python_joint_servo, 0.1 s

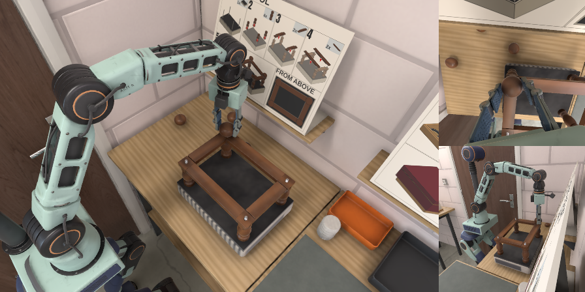R joints -3 28 -11 76 6 77 152, 575 -35 217, 1 1 -100, 35 -94 -1, 49. Torso joints 284. Base. Camera 130 -486 924, 42 46 -79, 73 -68 -1
arm.servo_j([-0.060, 0.483, -0.192, 1.321, 0.100, 1.341, 2.656])
arm.gripper.move(0.049)
torso.move(0.284)
base.move(0.000, 0.000, 0.000)

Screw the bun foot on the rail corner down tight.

arm.servo_j([-0.070, 0.478, -0.199, 1.323, 0.100, 1.342, 2.696])
arm.gripper.move(0.040)
